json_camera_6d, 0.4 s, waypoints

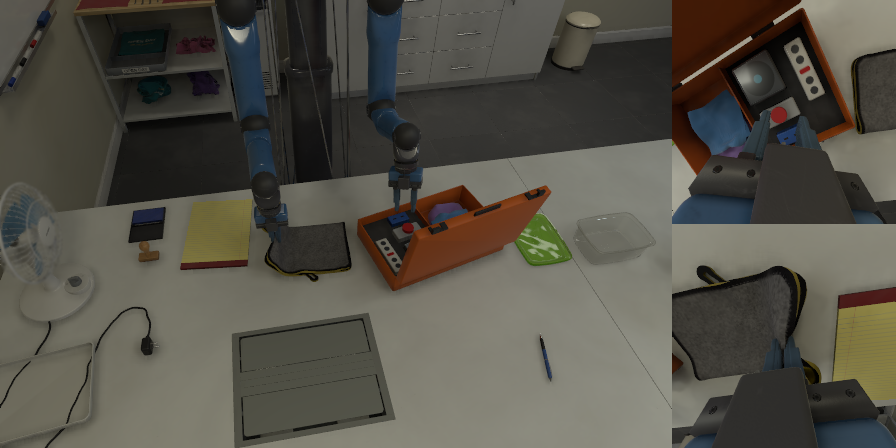R -187 41 1451, 4 67 74, -99 11 -4, 7. L 210 -53 1416, 6 87 50, -96 -8 26, 38. Base. Camera 1182, 0 -67 -74
{"right": {"position": [-0.187, 0.041, 1.451], "rotation": [0.103, 0.733, -0.672, -0.994, 0.106, -0.037], "gripper": 0.007}, "left": {"position": [0.210, -0.053, 1.416], "rotation": [-0.271, 0.494, -0.826, -0.961, -0.085, 0.264], "gripper": 0.038}, "base": [0.000, 0.000, 0.000]}

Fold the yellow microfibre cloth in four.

{"right": {"position": [-0.155, 0.032, 1.445], "rotation": [0.103, 0.734, -0.671, -0.994, 0.050, -0.098], "gripper": 0.004}, "left": {"position": [0.210, -0.053, 1.416], "rotation": [-0.271, 0.494, -0.826, -0.961, -0.085, 0.264], "gripper": 0.039}, "base": [0.000, 0.000, 0.000]}
